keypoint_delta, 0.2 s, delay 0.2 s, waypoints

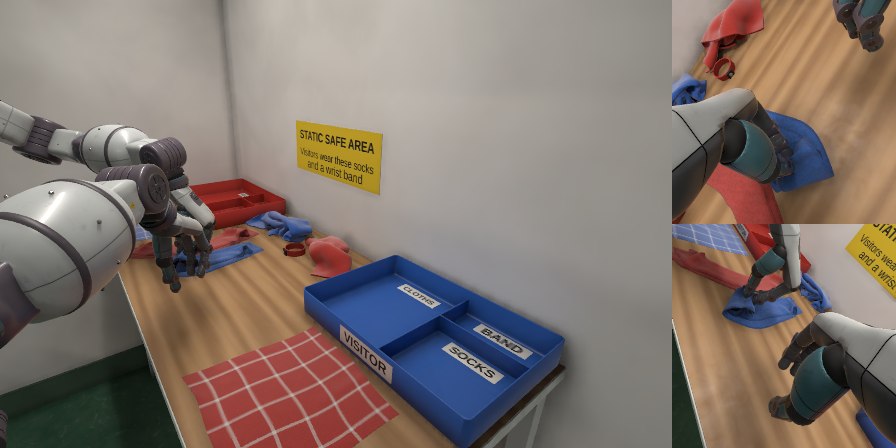R -320 386 689, 0 100 0, 24 0 97, 44, tips 21 26 153, 30 90 155, 6 90 154. L -401 422 897, -36 93 -4, -93 -36 -10, 0, tips 22 -46 154, 28 -66 155, 4 -62 154. Base. Camera 477, 0 36 93, 100 -1 0

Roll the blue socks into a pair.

R500501499497500498501499506t500500500i500500500 L511505502489494496488496497t504463484i501524489m502511494 B500500500
